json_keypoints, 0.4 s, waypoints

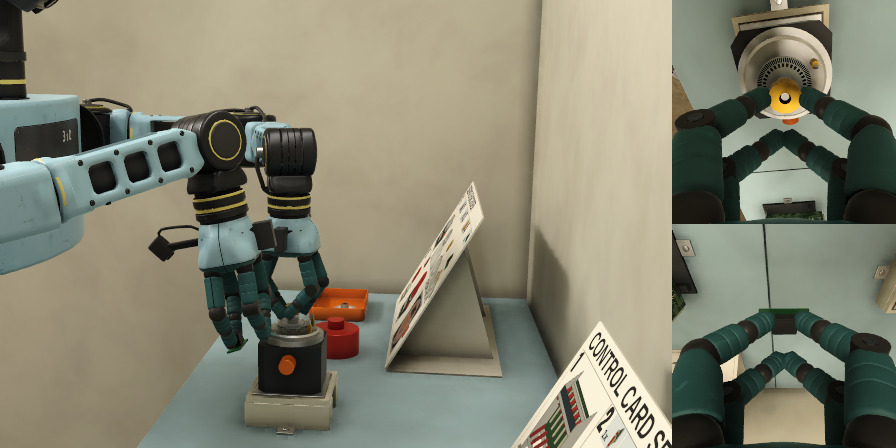R 464 -239 201, 20 0 -98, -4 100 -1, 12, tips 19 -13 130, 19 15 130, -19 5 130, -19 -5 130. L 469 -14 164, 0 1 -100, 100 -9 0, 17, tips 19 17 131, 19 -16 131, -19 -6 127, -19 6 127. Base. Camera 693 -1187 513, -13 97 -19, 99 14 1
{"right": {"points": [439.2, -238.9, 318.1, 464.2, -254.9, 200.8, 462.9, -223.1, 200.5], "thumb": [19.1, -13.4, 129.7], "index": [18.6, 14.6, 130.5], "middle": [-18.6, 5.0, 129.9], "ring": [-18.6, -5.1, 129.9]}, "left": {"points": [469.2, -15.1, 283.7, 487.5, -16.2, 163.7, 450.5, -12.7, 163.8], "thumb": [18.9, 17.3, 130.6], "index": [18.6, -16.0, 130.7], "middle": [-18.6, -5.6, 127.3], "ring": [-18.6, 5.6, 127.3]}, "base": [0.0, 0.0, 0.000]}

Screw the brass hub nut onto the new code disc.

{"right": {"points": [439.4, -239.5, 317.9, 464.2, -249.6, 200.6, 463.4, -229.6, 200.4], "thumb": [19.5, 2.5, 122.7], "index": [14.6, -10.4, 117.5], "middle": [-18.6, -17.2, 115.9], "ring": [-18.6, 16.7, 115.7]}, "left": {"points": [453.6, -2.1, 283.2, 457.2, -12.6, 163.2, 449.9, 9.0, 163.3], "thumb": [18.6, 3.2, 125.5], "index": [18.6, 7.7, 119.7], "middle": [-18.6, 5.2, 122.0], "ring": [-18.6, -5.2, 122.1]}, "base": [-0.1, 0.1, 0.000]}
